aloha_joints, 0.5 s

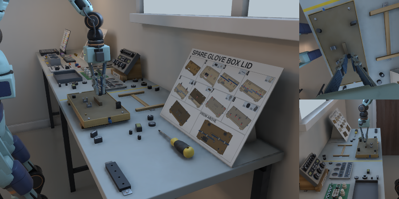R joints 11 25 -8 121 6 35 -113, 420 -118 96, 0 1 -100, 100 0 0, 14. Torso joints 416. Base. Camera 143 -1171 422, 41 85 -33, 90 -44 -1
[0.187, 0.428, -0.131, 2.110, 0.112, 0.611, -1.968, 0.10, 0.416, 0.000, 0.000, 0.000]

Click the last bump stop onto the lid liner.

[0.468, 0.380, -0.152, 2.209, 0.107, 0.559, -2.271, 0.00, 0.416, 0.000, 0.000, 0.000]
